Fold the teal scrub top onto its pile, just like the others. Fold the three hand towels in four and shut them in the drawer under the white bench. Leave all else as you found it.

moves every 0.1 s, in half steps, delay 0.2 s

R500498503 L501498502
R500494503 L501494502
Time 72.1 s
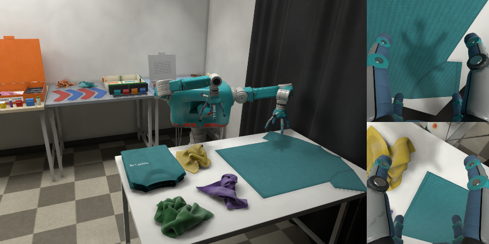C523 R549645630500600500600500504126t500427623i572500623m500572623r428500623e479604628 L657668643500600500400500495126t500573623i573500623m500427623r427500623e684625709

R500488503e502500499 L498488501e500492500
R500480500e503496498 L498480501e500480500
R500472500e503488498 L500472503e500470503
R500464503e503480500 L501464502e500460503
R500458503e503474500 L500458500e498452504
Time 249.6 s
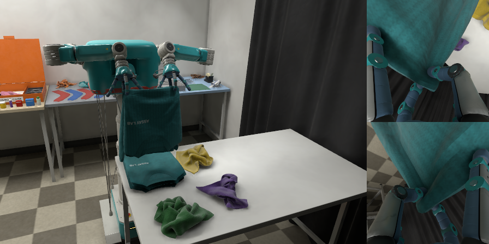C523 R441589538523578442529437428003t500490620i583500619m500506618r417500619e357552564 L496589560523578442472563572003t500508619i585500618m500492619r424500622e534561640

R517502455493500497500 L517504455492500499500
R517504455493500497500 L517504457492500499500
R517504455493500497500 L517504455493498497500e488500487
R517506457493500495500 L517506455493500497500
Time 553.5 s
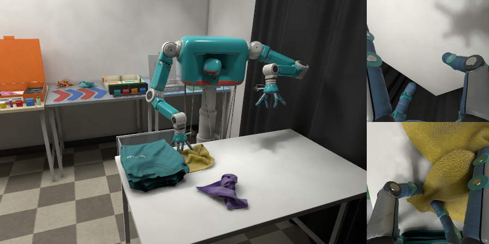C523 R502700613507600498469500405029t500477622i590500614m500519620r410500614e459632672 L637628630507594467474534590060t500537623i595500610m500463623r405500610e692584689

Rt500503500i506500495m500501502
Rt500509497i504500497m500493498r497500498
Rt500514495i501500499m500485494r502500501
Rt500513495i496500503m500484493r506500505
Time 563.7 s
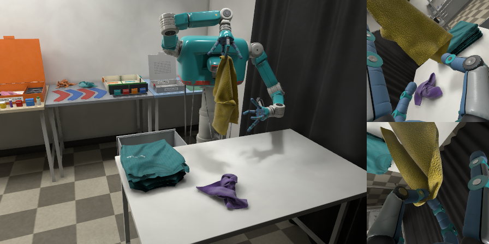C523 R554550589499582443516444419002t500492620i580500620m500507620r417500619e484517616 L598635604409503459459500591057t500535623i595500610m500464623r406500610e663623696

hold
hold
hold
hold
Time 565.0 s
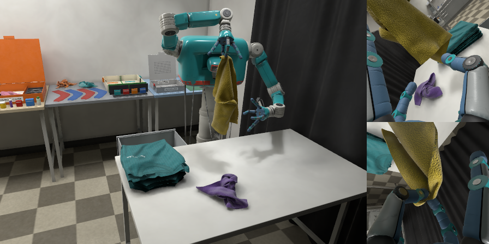C523 R554550589499582443516444419002t500492620i580500620m500507620r417500619e484517616 L598635604409503459459500591057t500535623i595500610m500464623r406500610e663623696

hold
hold
hold
hold
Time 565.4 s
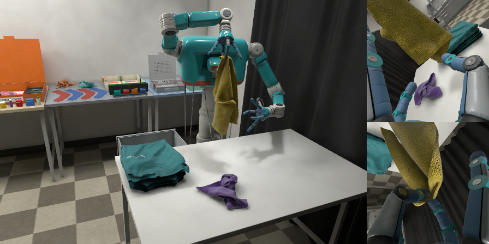C523 R554550589499582443516444419002t500492620i580500620m500507620r417500619e484517616 L598635604409503459459500591057t500535623i595500610m500464623r406500610e663623696

hold
hold
R500498502500498500500
R500498502500492500500 L499498504
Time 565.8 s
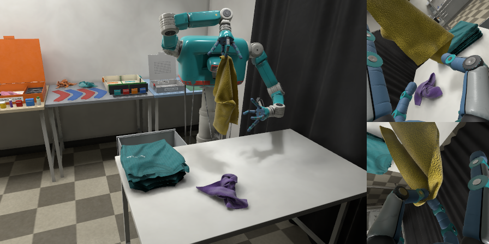C523 R554550589499582443516444419002t500492620i580500620m500507620r417500619e484517616 L598635604409503459459500591057t500535623i595500610m500464623r406500610e663623696

R500496502498486500500
R500496500498484500500 L497498506
R498496498500480500500 L497496508500502500500
R498498498500476500500 L497496508
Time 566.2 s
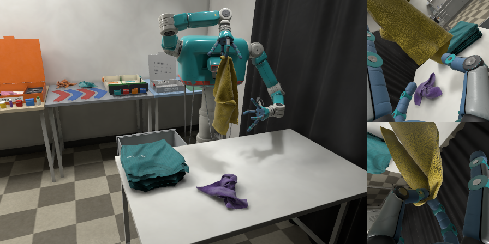C523 R555550589503582442522443421002t500492620i580500620m500507620r417500619e482518615 L598635604409503459459500591057t500535623i595500610m500464623r406500610e663623696

R500498500500476500500 L497496508500502500500
R500496500500476500500 L497498508
R500498500500474500500 L499498508
R500498498500474500500 L499498508500502500500
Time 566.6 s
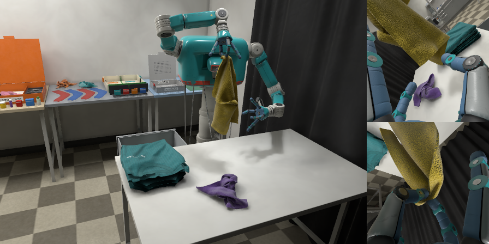C523 R555550588513582444535443425002t500492620i580500620m500507620r417500619e477520615 L598635606408503460460500592057t500535623i595500610m500464623r406500610e663623697

R500496498500476500500 L497496508
R500496498500476500500 L497496508
R498498498500476500500 L499498508500502500500
R500498498500476500500 L497498508
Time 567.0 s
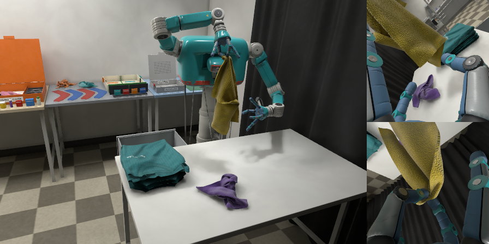C523 R555550587523582447548443433001t500492620i580500620m500507620r417500619e472523614 L597635607408503461461500592057t500535623i595500610m500464623r406500610e664623698

R500496498500476500500 L497498508
R500496498500476500500 L497498508500502500500
R500498498500476500500 L499498508
R500498498500474500500 L497496508
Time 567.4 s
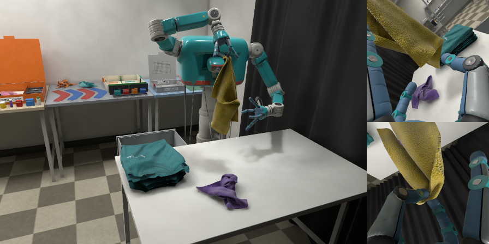C523 R555550586532582452559443443001t500492620i580500620m500507620r417500619e469526614 L597635608407503462462500593057t500535623i595500610m500464623r406500610e664623698

R498498498500474500500 L497496508
R498496498500476500500 L497498508500502500500
R500496498500476500500 L497498508
R500496498500476500500e490508501 L499498508500502500500
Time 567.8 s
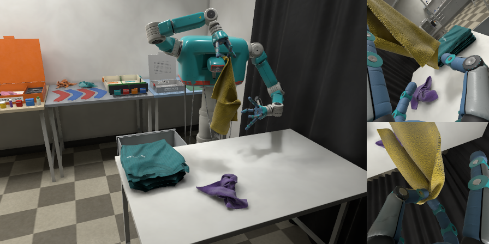C523 R555551586540582459569443455001t500492620i580500620m500507620r417500619e466529613 L596635610407503463463500593057t500535623i595500610m500464623r406500610e664623699

R500496498500476500500 L499498508
R500498498500476500500 L497496508500502500500
R500498498498476500500 L497496508
R500498498498476500500 L497498506
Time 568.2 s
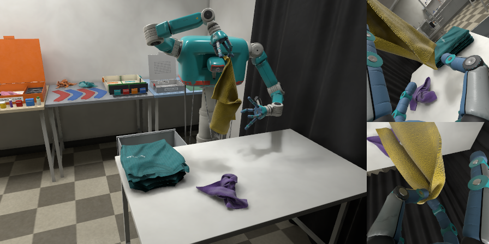C523 R556550585547582467576444468001t500492620i580500620m500507619r417500619e464531613 L596635611407503464464500593057t500535623i595500610m500464623r406500610e664623699

R500496498500476500500 L497498508498502500500
R500496498500476500500 L497496508
R500498498500474500500 L497496508500502500500
R502498498500474500500 L497498508
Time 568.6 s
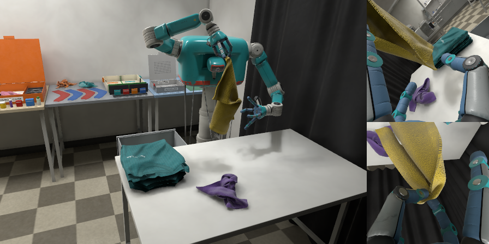C523 R556550584552582476580443482001t500492620i580500620m500507619r417500619e464534612 L595635612406503466466500594057t500535623i595500610m500464623r406500610e664623700

R502496498500476500500 L497498508
R500496498500476500500 L499498508500502500500
R500496498500478500500 L499498508
R500498498500482500500t500517488 L499498506
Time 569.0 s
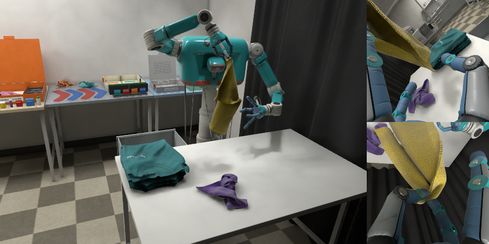C523 R557550584556582486582443497001t500492620i580500620m500507619r417500619e465537611 L594635613406504466466500594057t500535623i595500610m500464623r406500610e664623701

R500498500500486500500 L499498506
R500498500498490500500
hold
R500496502500498500500
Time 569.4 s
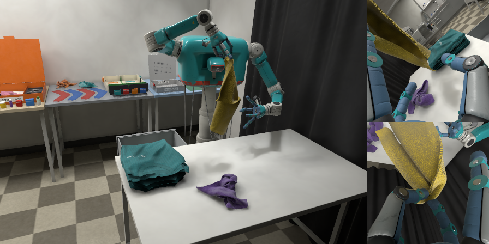C523 R557551583557582493582443508001t500492620i580500620m500507619r417500619e466538611 L594635614406504467467500594057t500535623i595500610m500464623r406500610e665623701

hold
hold
hold
L498496502
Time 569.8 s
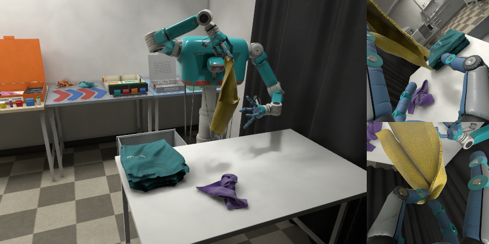C523 R557551583557582494582443509001t500492620i580500620m500507619r417500619e466539611 L594635614406504467467500594057t500535623i595500610m500464623r406500610e665623701

hold
hold
L500498502
hold
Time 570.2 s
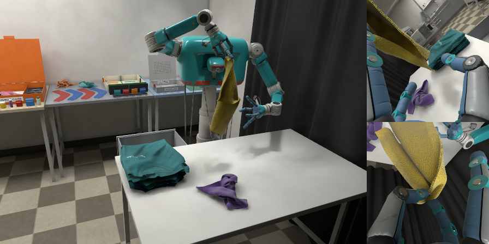C523 R557551583557582494582443509001t500492620i580500620m500507619r417500619e466538611 L594635614406504467467500594057t500535623i595500610m500464623r406500610e665623701

hold
L496498497500502502500t500499500i502500498m500501500r498500498
L489498492500504502500t500497500i501500499m500505499r499500499
L482496487500504502500t500499500i503500498m500501500r497500497
L476496482497504504500r497500497
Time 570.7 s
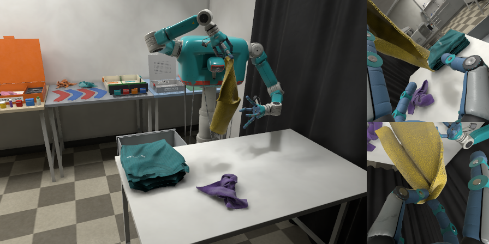C523 R557550583557582494582443509001t500492620i580500620m500507619r417500619e466538611 L594635614405503468468500595057t500535623i594500610m500465623r406500610e664624700

L471498480497506506500i502500498
L465498479497508506500
L461498478499508506500r498500498
L460498480499508506500e474502460
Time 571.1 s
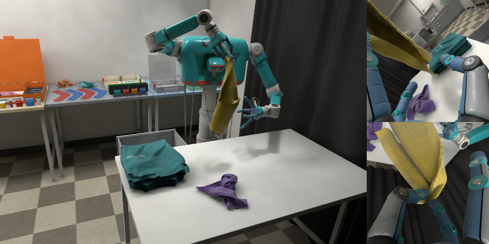C523 R557550583557582494582443509001t500492620i580500620m500507619r417500619e466538611 L587635609404499473473500596055t500534623i596500608m500466623r406500610e658625693

L460498484499508506500
L460496486497506504500
L459496488498504502500
L459498490500504502500
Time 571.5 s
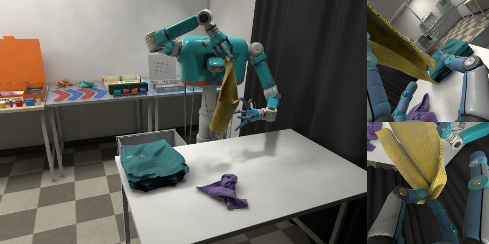C523 R557551583557582494582443509001t500492620i580500620m500507619r417500619e466538611 L578635605403494478478500598055t500534623i596500608m500466623r406500611e652626685

L463498492
L466498495500502500500r498500498
L474498498500502500500
L482496501
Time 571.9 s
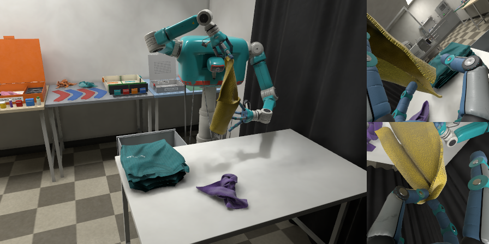C523 R557551583557582494582443509001t500492620i580500620m500507619r417500619e466538611 L571635603402493480480500598055t500534623i596500608m500466623r406500611e647627681

L492496501
Lr498500498
L500498502
hold
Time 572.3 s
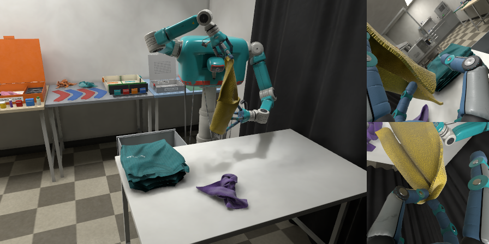C523 R557551583557582494582443509001t500492620i580500620m500507619r417500619e466538611 L568635603402493481481500598055t500534623i596500608m500466623r407500612e646627680

Lr498500498
Lr496500496
Lt500499500m500502500
L498498502t500497500m500505499
L496498501t500499500m500501500
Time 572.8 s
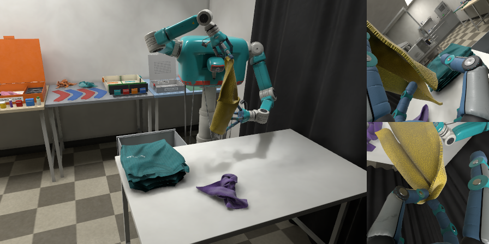C523 R557551583557582494582443509001t500492620i580500620m500507619r417500619e466538611 L568635603402493481481500598054t500534623i596500608m500466623r408500612e646627680

L494496501t500496500m500504500
Lt500495499i499500501m500507499
L494496501t500500501i501500500m500501500
Lt500496500m500504500
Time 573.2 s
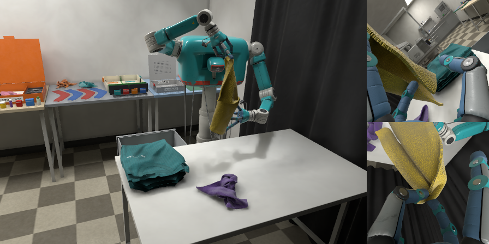C523 R557551583557582494582443509001t500492620i580500620m500507619r417500619e466538611 L567635603402493481481500598046t500530623i596500609m500470623r408500612e645627680

L496498501m500503501
Lt500495500
Lt500495500m500505500
Lt500499500i501500499m500503499
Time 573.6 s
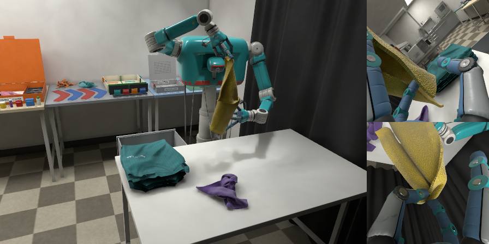C523 R557551583557582494582443509001t500492620i580500620m500507619r417500619e466538611 L566635602402493481481500598038t500526623i596500609m500474623r408500612e645627680

Lt500492497i499500500m500512495r497500497
Lt500499500i501500499m500502500r496500496
Lt500493498i500500499m500509497r497500497
Lt500499501i503500497m500499502r496500496
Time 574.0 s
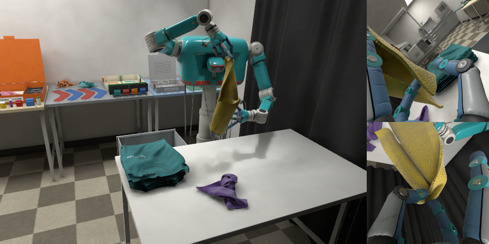C523 R557551583557582494582443509001t500492620i580500620m500507619r417500619e466538611 L566635602402493481481500598025t500521622i594500611m500482621r408500612e645627680

Lt500495498i502500498m500507497r496500497
Lt500503501i503500497m500496502r496500496
Lt500498499m500503499
Lt500492497i501500499m500512495r501500500
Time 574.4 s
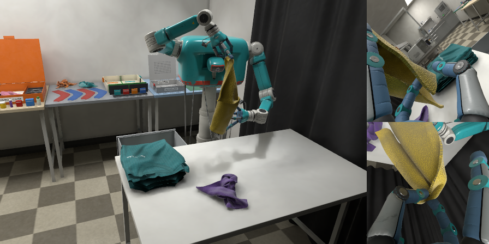C523 R557551583557582494582443509001t500492620i580500620m500507619r417500619e466538611 L566635602402493481481500598020t500518621i593500612m500485621r406500611e645627680

Lt500484493i498500502m500521488r505500504
Lt500501503i504500496m500497503r498500499
Lt500505503i505500496m500494504r498500498
Lt500499500i502500498m500503500r501500501
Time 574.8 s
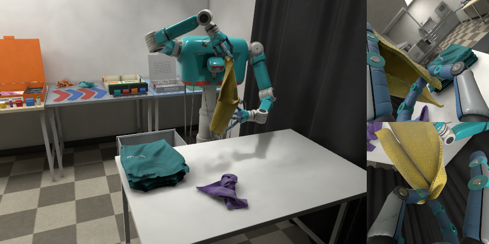C523 R557551583557582494582443509001t500492620i580500620m500507619r417500619e466538611 L566635602402493481481500598002t500510619i591500613m500494617r407500611e645627680

Lt500502502i503500498m500495503r499500499
Lt500501502m500496503
Lt500501501m500497502
Lt500500501m500498501
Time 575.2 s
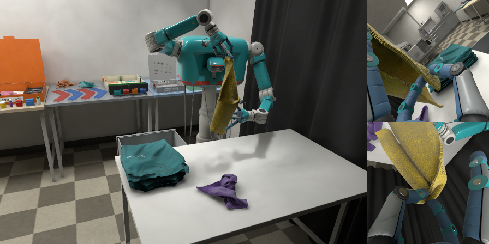C523 R557551583557582494582443509001t500492620i580500620m500507619r417500619e466538611 L566635602402493481481500598013t500514623i595500609m500488622r407500611e645627680

Lt500498499m500502499
Lt500490495i497500502m500513493r500500499
Lt500482489i495500504m500524484r503500502
Lt500479486i495500504m500528478r505500504
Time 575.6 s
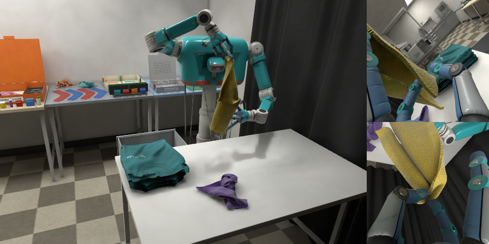C523 R557551583557582494582443509001t500492620i580500620m500507619r417500619e466538611 L566635602402493481481500598009t500512622i595500609m500490621r406500610e645627680

Lt500484489i495500504m500524481r505500504
Li495500504r504500503
Li494500504
Lt500484489i494500504r502500501
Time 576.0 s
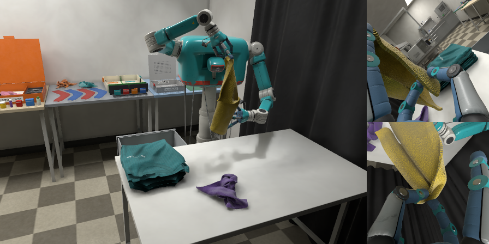C523 R557551583557582494582443509001t500492620i580500620m500507619r417500619e466538611 L566635602402493481481500598000t500507619i590500614m500494619r413500616e645627680

Li494500504
Li494500503
Li494500503
Li494500503r497500498
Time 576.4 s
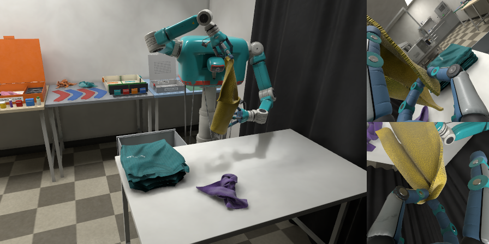C523 R557551583557582494582443509001t500492620i580500620m500507619r417500619e466538611 L566635602402493481481500598000t500507620i582500619m500494619r418500620e645627680

Li495500503
hold
hold
hold
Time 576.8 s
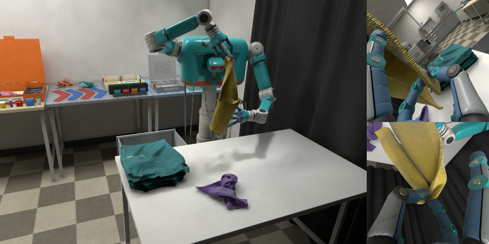C523 R557551583557582494582443509001t500492620i580500620m500507619r417500619e466538611 L566635602402493481481500598000t500507620i576500622m500494619r418500619e645627680

R500496502500502502500 L508494503500500498500
R499498504502506502500 L515492508501500494500
R499498506502510502500 L526488514502498488500
R499500506504512503500 L536486517504498484500
R497502506503514505500 L544484519505498481500e567472510
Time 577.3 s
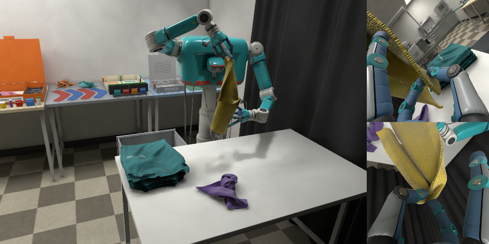C523 R557551583556583492583444505001t500492620i580500620m500507619r417500619e466538611 L569634604402498480480500598000t500507620i576500622m500494619r418500619e649626681

R497504506505516505500 L550482519505498479500
R499504506505518505500 L551480522505498479500
R499506508505518505500e499484504 L549480523505498479500
R499506510505516505500e499486504 L549478523505498477500
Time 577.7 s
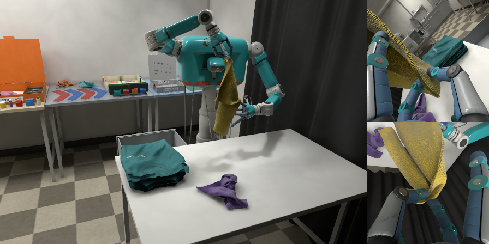C523 R556552584553584490584447495001t500492620i580500620m500507619r417500619e466536611 L578632607403512479479499598000t500507620i576500622m500494619r418500619e664619684

R499508510505518505500 L549478521507498477500
R501512510505518507500 L549478521507498477500
R501514510505518507500 L549480521505498477500
R501516510505518505500 L549480521505498477500
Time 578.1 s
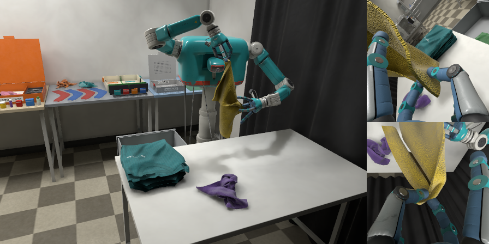C523 R556554585548587486585450481001t500492620i580500620m500507619r417500619e467534612 L589628612407529478477498597000t500507620i576500622m500494619r418500619e677608686

R500516512505518505500 L549478521505498477500
R502520512505520505500 L547478523507498477500
R502522514505520505500 L547480523508498475500
R504526515505520505500 L549482523506498475500
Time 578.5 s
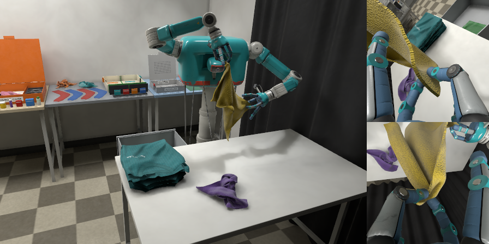C523 R556558587542589484583455468001t500492620i580500620m500507619r417500619e468534611 L600624616414546478474498597000t500507620i576500622m500494619r417500619e687596688

R504528517505520507500 L549482525506498475500
R504532517507520507500 L547482525508498475500
R505534519507520505500 L547484525508498473500e523436509
R505540519505520505500 L547486525508498473500
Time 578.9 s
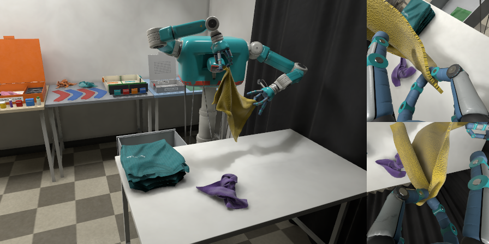C523 R557565590535592481579460454001t500492620i580500620m500506619r417500619e470534611 L611621621425563479472498596000t500507620i576500622m500494619r417500619e694583691

R505540521505520507500 L545486523506498473500
R505544521505520507500 L543488525506498475500
R509546524507520505500 L543490526506498475500
R507548523507520505500 L541492526508498475500
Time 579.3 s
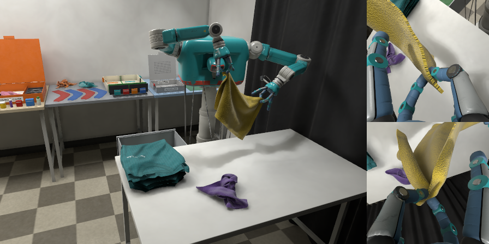C523 R558575594527594481572466439001t500492620i580500620m500506619r417500619e473536610 L622619627441579482470499595000t500507620i576500622m500493619r417500619e697571694

R507546523505520505500 L537492524508498475500
R509546524505520505500 L535492521506498475500
R511548524505518505500 L533494523505498477500
R509550524505518507500 L533494523505498477500
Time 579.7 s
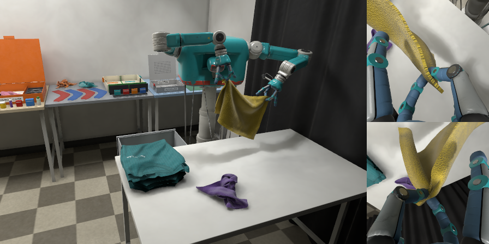C523 R560586599521596481563472428001t500492620i580500620m500506619r417500619e477540609 L631618632457589486468500595000t500507620i576500622m500493619r417500619e699563696

R509550524505518507500e527516496 L531496523507498477500
R509548524505518505500e523512497 L527496520507498479500
R511546524506516503500e523518497 L526496518505498479500
R513546524503516505500 L525498520505498479500
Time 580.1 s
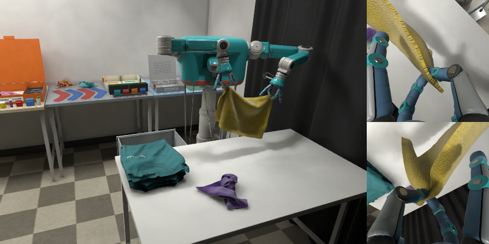C523 R561596603515597483555477420001t500492620i580500620m500506619r417500619e482543608 L637618636471595489466500594000t500507620i576500622m500493619r417500619e699559697

R511548522503516505500 L525498520505498481500
R511548524505516505500 L523498520505498481500
R513546524506514503500 L522496517505498481500
R511542522504514503500 L518496517505498482500
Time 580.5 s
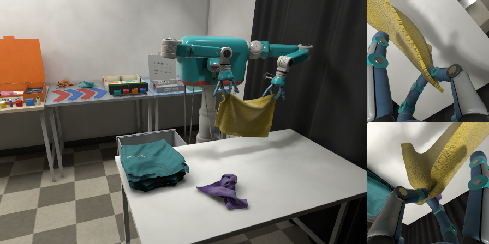C523 R564607607510598484545481413001t500492620i580500620m500506619r417500619e488549607 L643618640486599493465502594000t500507620i576500622m500493619r417500619e699556697

R510538518502512502500 L516498514504498484500
R508528515502508502500 L511498510504500488500
R506516511502506502500 L507498507501500492500
R503506507 L503498505501500494500
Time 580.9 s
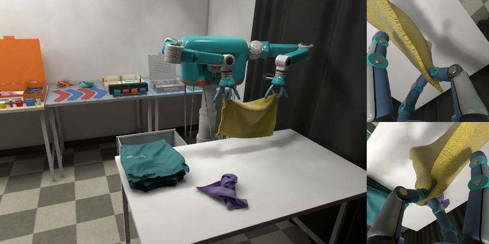C523 R566617612506599486537485408001t500492620i580500620m500506619r417500619e493554607 L647618643499600496464503593000t500507619i576500622m500493619r417500619e699556696

hold
L500498502500500500500
hold
L500496502
